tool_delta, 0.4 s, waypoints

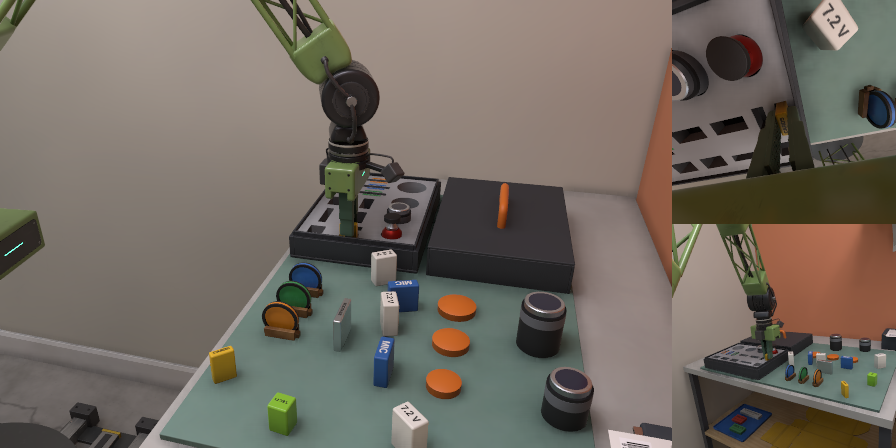R 17 457 890, 0 100 0, -28 0 -96, 11. Base. Camera 1332, 0 44 90, 100 1 0

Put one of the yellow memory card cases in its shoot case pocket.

R500500500500500500515 B500500500
